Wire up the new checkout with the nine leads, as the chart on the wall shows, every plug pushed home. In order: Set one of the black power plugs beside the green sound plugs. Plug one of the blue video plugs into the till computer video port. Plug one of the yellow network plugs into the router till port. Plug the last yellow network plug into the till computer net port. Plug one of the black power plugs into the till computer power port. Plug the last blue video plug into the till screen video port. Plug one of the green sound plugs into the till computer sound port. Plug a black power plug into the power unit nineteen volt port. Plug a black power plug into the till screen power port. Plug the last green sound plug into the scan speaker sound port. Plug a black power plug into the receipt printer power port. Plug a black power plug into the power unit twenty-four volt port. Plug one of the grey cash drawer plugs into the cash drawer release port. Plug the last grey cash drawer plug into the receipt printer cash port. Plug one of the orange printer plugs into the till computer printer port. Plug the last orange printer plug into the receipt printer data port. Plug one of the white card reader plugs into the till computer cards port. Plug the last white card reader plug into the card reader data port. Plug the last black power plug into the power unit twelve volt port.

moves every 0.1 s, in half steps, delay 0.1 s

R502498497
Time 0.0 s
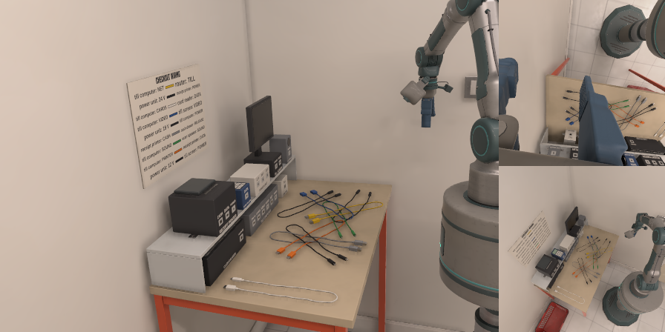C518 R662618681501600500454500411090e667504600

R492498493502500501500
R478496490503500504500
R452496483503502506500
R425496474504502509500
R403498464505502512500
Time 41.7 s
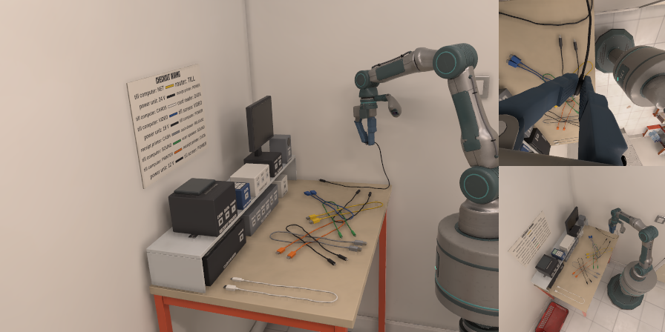C518 R616642702506599485576486436008e667553639

R491566438498474483500
R488564439498476483500
R489564437497476485500
R489566437497476485500
R488564436497480485500
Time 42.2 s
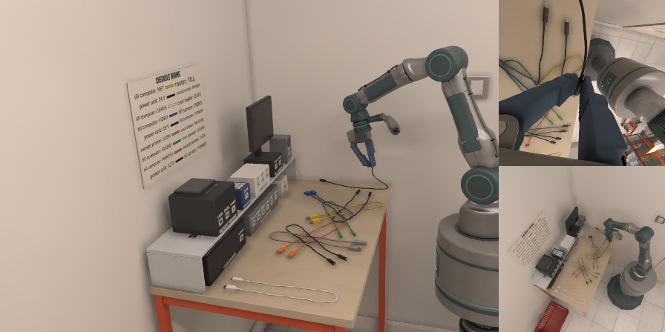C518 R613660686524596486586472457008e659555638

R484560434496486486500
R483556431497490489500
R483556429498494492500
R481554428497498494500
R479552427496500495500
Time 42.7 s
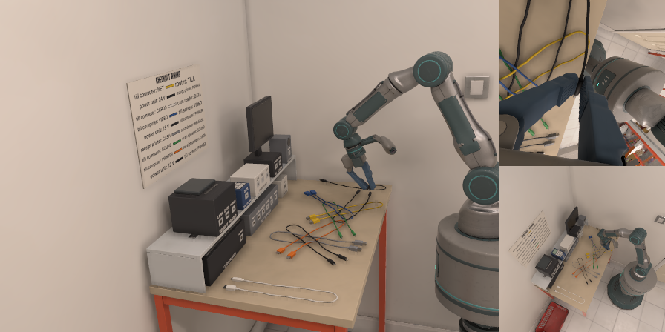C518 R608677667537592487586461467008e647559636

R478552428496502495500
R479552431496502495500
R481550439
R484546450498500499500
R490534465
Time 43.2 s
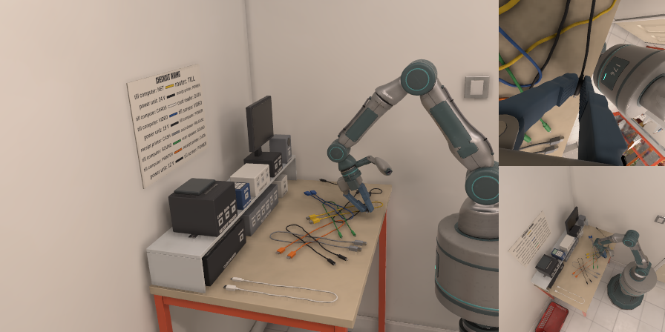C518 R602691650541590485584456467008e636564634

R495524481
R499510493
R501504498
hold
hold
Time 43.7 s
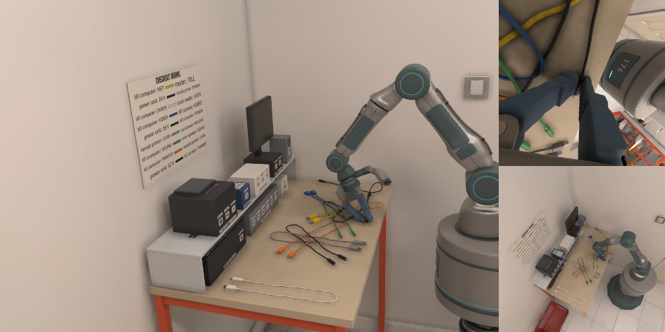C518 R601695648541590485584457467008e633566634

hold
hold
hold
R500498500
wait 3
R503496499500500500510
R503496499500500500504
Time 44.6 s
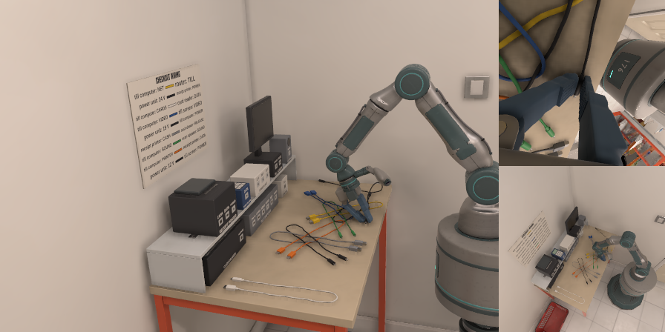C518 R601695648541590485584456467008e633566634

hold
hold
R500500500
hold
R500494500
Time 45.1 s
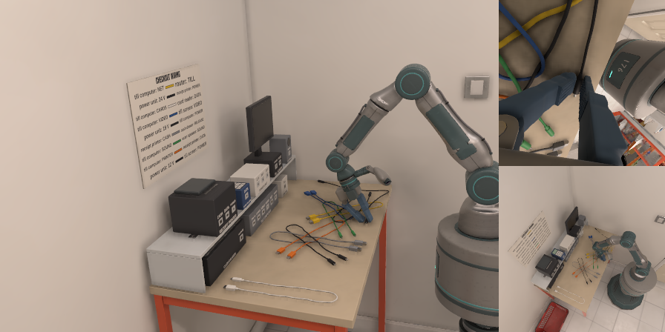C518 R601695648541590485584456467012e633566634

R503486499
R501472503499504502529
R496458511499514502500
R485456526498530503500
R476468544497546505500
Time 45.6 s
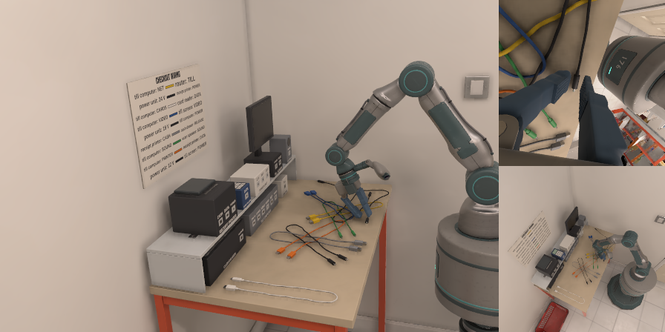C518 R599687650538591480581458459041e638563635

R466478557495560509500
R461484563497568510500
R459488566499570511500
R459490566500570512500
R458488568500570512500
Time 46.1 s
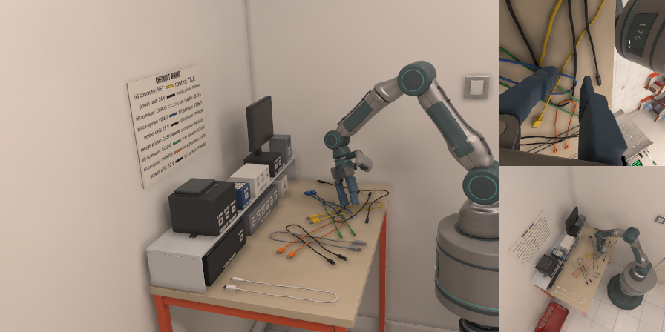C518 R588683668509592462542462418042e641565646

R455488569502570513500
R457490570503570511500
R457490570505570512500
R456488571508570511500
R457488572509570509500
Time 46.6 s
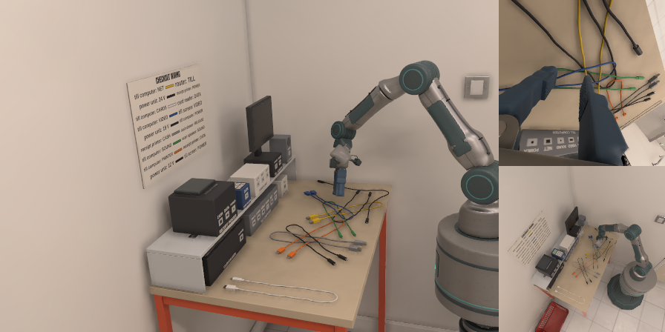C518 R578681686481593468493466406042e646566653

R457488572509570509500
R457488572511570509500
R459488573512570507500
R459488573512570507500
R459488573513570505500
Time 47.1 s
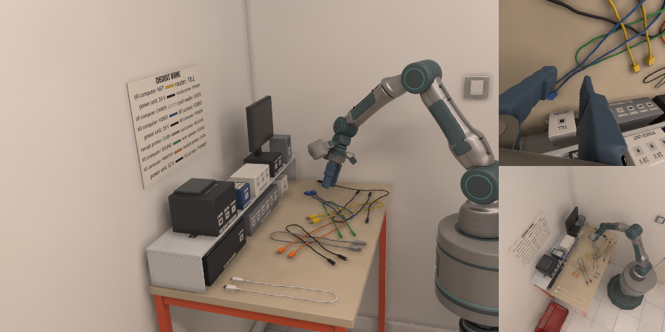C518 R566679708462592497435471430042e647566653

R459486573514568503500
R463492571513564501500
R468502562513558501500
R474512547511546501500
R483516527508528502500
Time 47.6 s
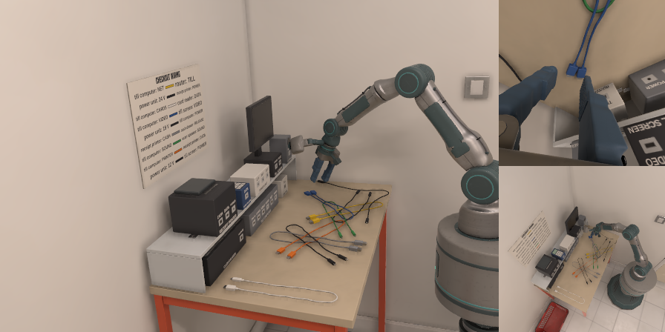C518 R558679723467592523409475466042e640570654

R493514512504514500500
R499506502
hold
hold
hold
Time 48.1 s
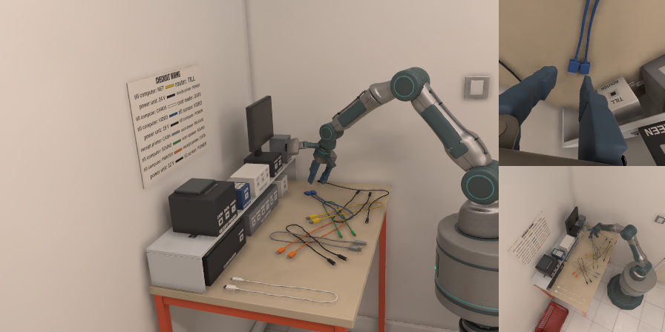C518 R557681725468591526407476472042e638571655

hold
hold
R502498497
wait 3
R504496505503494495460
R508498514506486490460
R510510524509478484460
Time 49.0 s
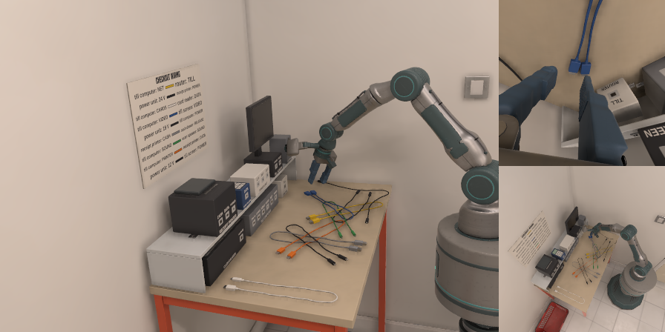C518 R557681726470592527408480467040e638572656

R510524526510476483500
R508534518507484488500
R505536507503494495500
R503528499501498498500
R501520498
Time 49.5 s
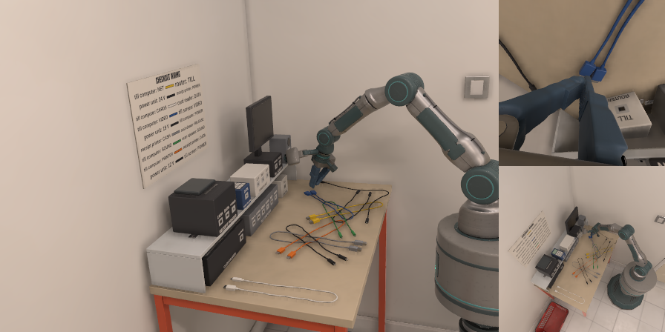C518 R559690731475593527411490455000e634577660

R501512498
R501506498
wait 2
R504502497
R505502498
R518502501
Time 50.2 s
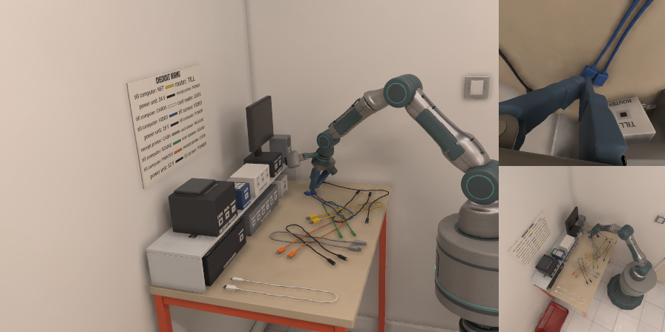C518 R559691731475593527411490455000e634577660

R532500504
R539502508
R535502508
R522500505
hold
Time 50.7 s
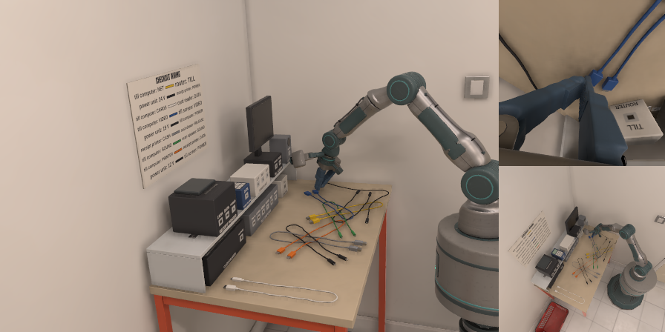C518 R566692732475593527411489455000e638575661

R504496497
hold
hold
hold
R501490498
R501482498500500500540
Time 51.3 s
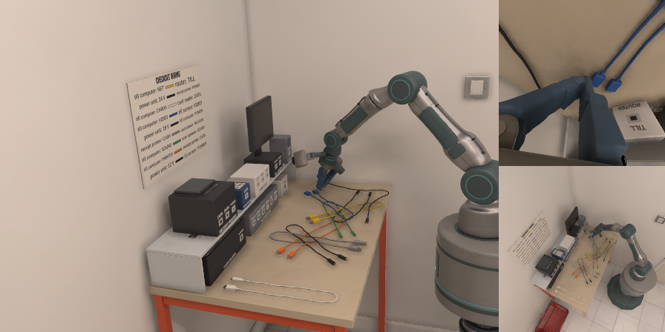C518 R567691732475593527411490455000e638575661

R499466497500502500540
R498456495499506502540
R497450489498516508539
R496452482496526511500
R494468478495534513500
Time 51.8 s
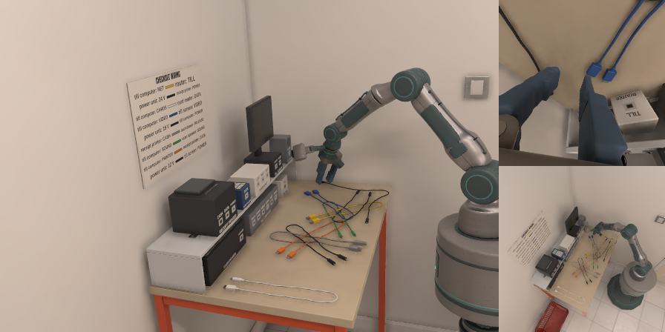C518 R566681731474592528408485465041e641570657

R492488477494534515500
R494504483496526511500
R497508489498516508500
hold
hold
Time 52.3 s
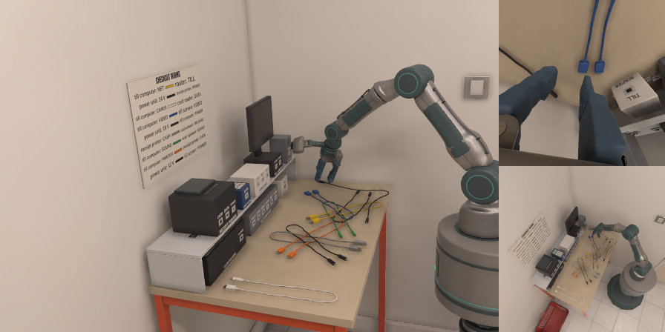C518 R565681727472591531404476485041e641569654

hold
R486494492500492500500
R475492488500486500500
R475496488500488500500
R483502493500492500500
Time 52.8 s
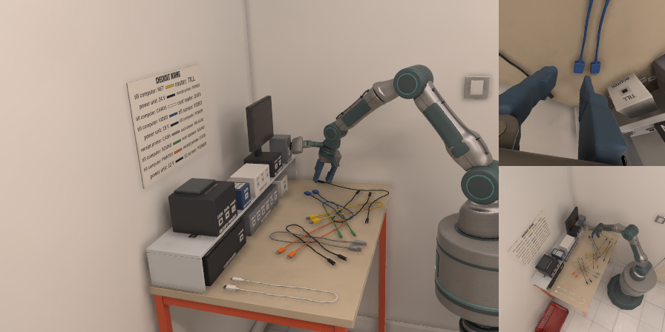C518 R561681726470591529405476479041e640570654

R493504496
R499500497500498500500
hold
hold
R503506499502500501484
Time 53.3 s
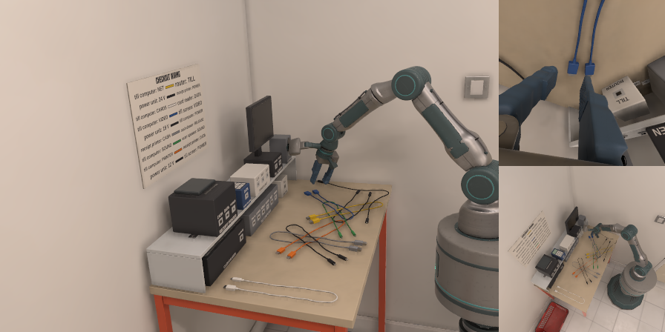C518 R559682726470591528406476476041e639570655

R502516501
R500530500500498500500
R501540498
R501540498
R501530498
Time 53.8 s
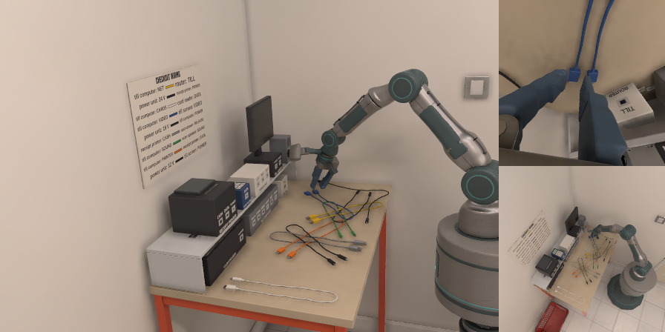C518 R559690726469591528406476475025e636574657

R501522498
R501516498
R501510498
R501506498
hold
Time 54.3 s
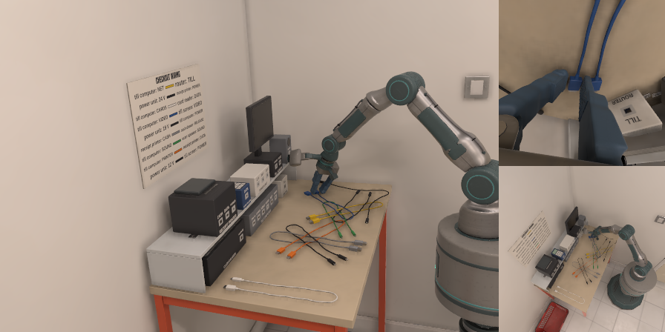C518 R559693726469591528406476475025e635575658

R501506498
hold
hold
R501506498500500500476
hold
hold
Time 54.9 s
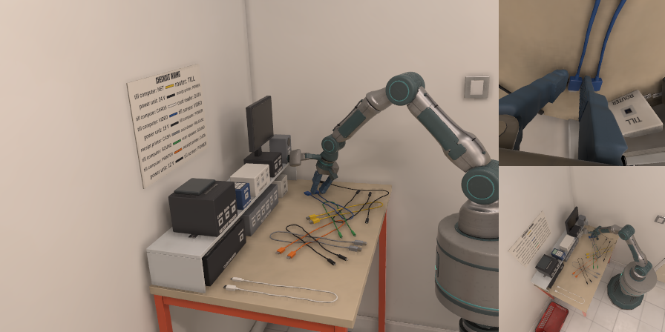C518 R560694726470591528406477475020e635576659

hold
hold
hold
hold
R500502496
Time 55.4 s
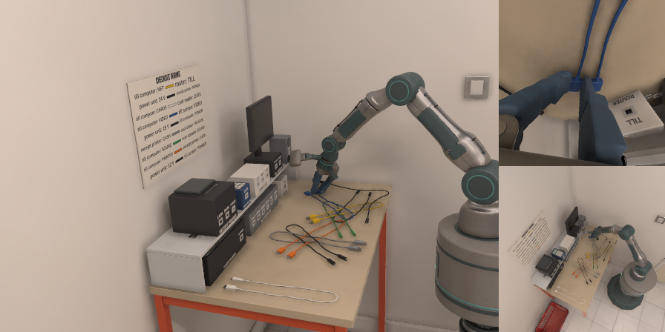C518 R560694726470591528406476475018e635576659

R500498496
R500488496
R501472494500498500500
R507448488503498499500
R512432479505498498500
R518424467509496496500
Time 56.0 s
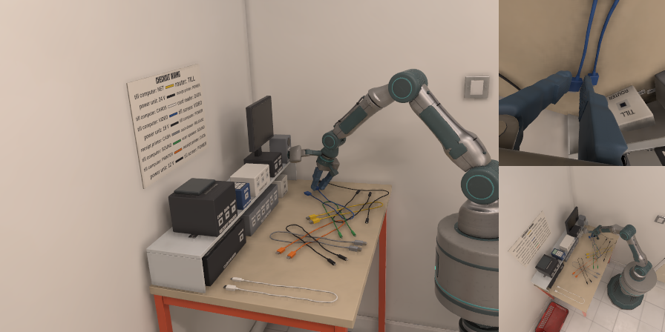C518 R561683723470590530406478473018e639571654

R523424455510492494500
R526424448513492493500
R528426445514492492500
R530428441516490493500
R530430439515490494500
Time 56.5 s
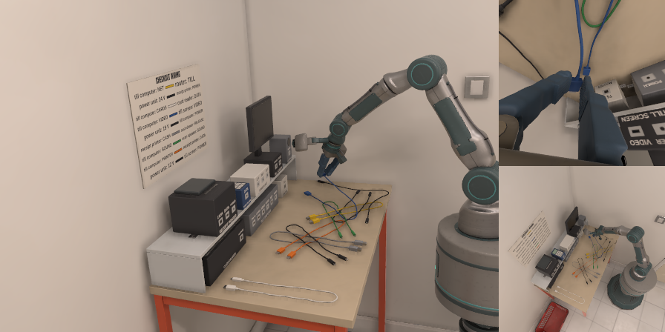C518 R567666711472588538408486464018e650558639

R528430438515488494500
R526432437514486496500
R523434435514486499500
R522434432513486501500
R520434431512484502500
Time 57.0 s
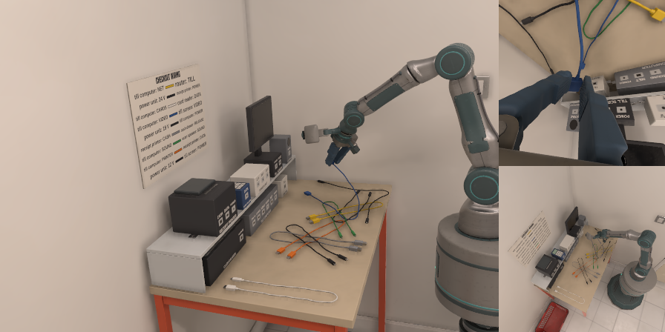C518 R574647693468582547413494451018e667550624

R520436431512482502500
R521436429512482502500
R521436429512484502500
R520434431511484504500
R517434432510482506500
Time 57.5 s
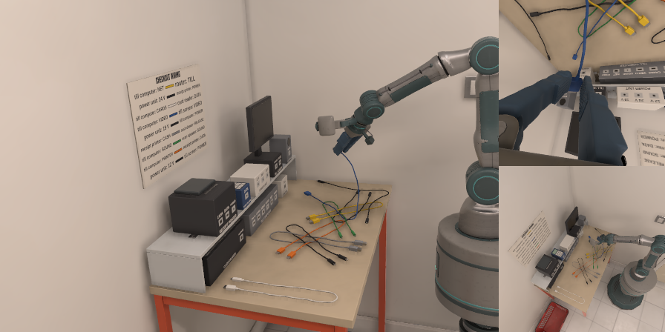C518 R578632676459576551421498439018e687547612

R516432434512482507500
R514428437512482507500
R512424441511482509500
R510418446512482511500
R508416449511482513500
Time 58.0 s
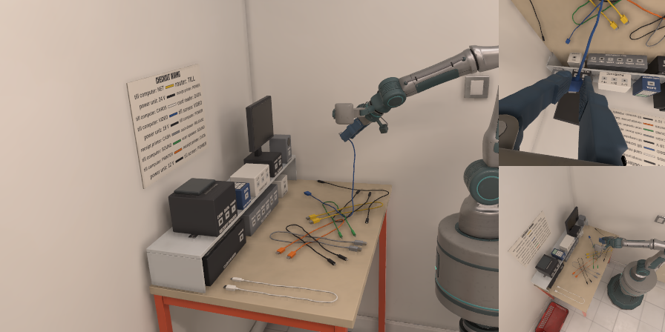C518 R582611659444565551433501426018e707549608

R504414452510482515500
R504412452510482515500
R506410453510482515500
R505410457508482514500
R503410463507484513500
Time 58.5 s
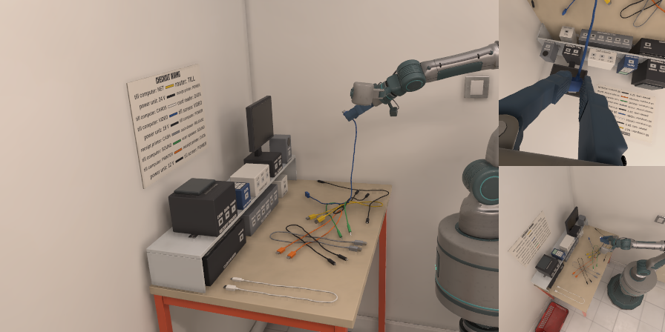C518 R582588647428552546446500416018e722553609

R499408470508488511500
R497404477506490510500
R495404484504490509500
R496402486504492509500
R498402487506492510500
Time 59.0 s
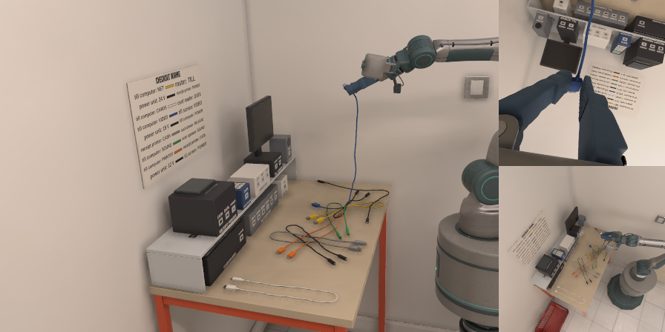C518 R581564642421544542453500412018e725554610

R495400488506492510500
R495400488504492509500
R495402488504492509500
R495402488504492509500
R497404489504492509500
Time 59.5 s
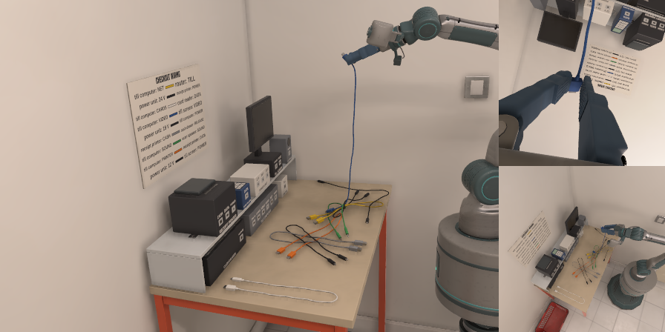C518 R580541639415537538459500409018e722553610

R497410489504494509500
R497420489504494509500
R498438492
R500460496503496504500
R500478496501498503500
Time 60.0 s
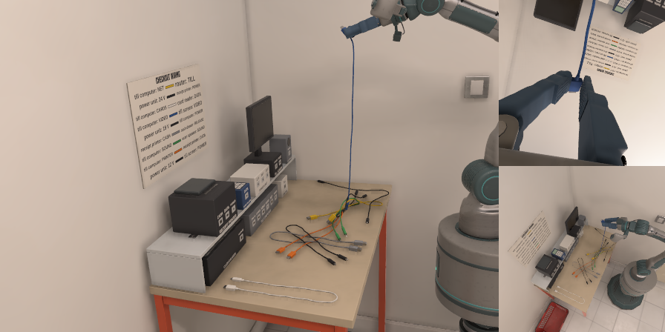C518 R579523637412532535463501407018e717551611

hold
R503496499
hold
hold
hold
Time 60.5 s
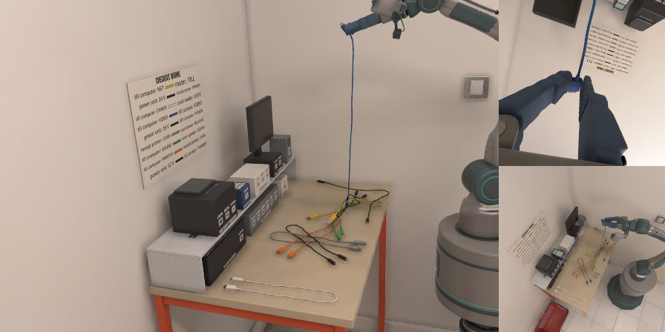C518 R579522637412531535463500407018e717551611

hold
hold
R502498501
hold
hold
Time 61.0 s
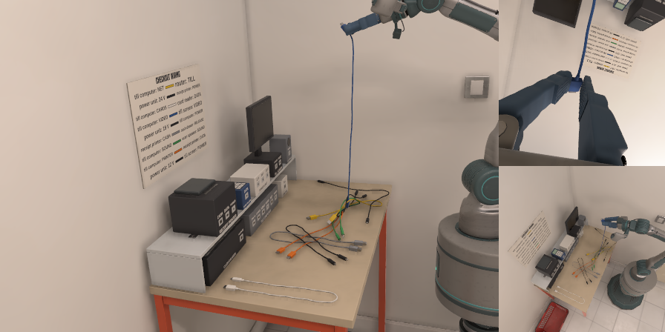C518 R579522637412531535463500407018e717551611

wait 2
R499498502
R491502511500498500500
R479508521500494500500
R461516538500490500500
R444524551500488500500
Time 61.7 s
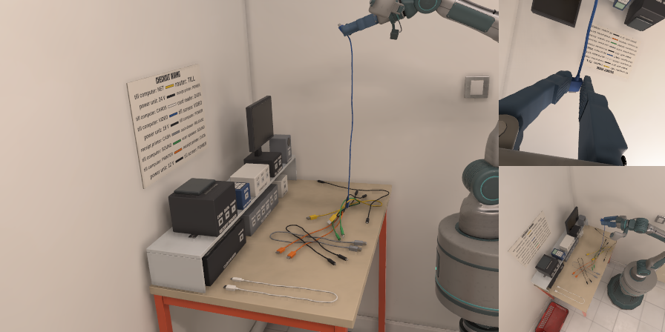C518 R576523640411531532466500406018e713550608

R427530565500486500500
R422532571502484501500
R420534574501482503500
R422536571501482503500
R421540568501480503500
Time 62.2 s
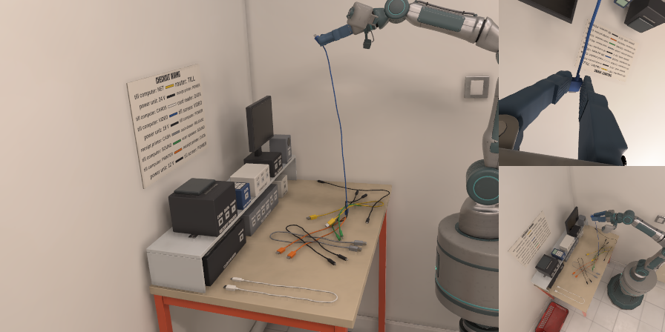C518 R556533658407532518481500402018e693547609

R419540563502478501500
R420538561499478502500
R422532558499478502500
R432510552501478503500
R443484546500480504500
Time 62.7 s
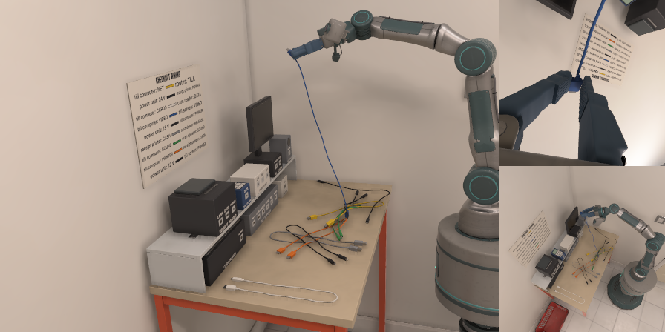C518 R533543676405532497503500400018e669550626

R458456534500482504500
R470440525500486504500
R483442514502490505500
R493456508500494504500
R499474502
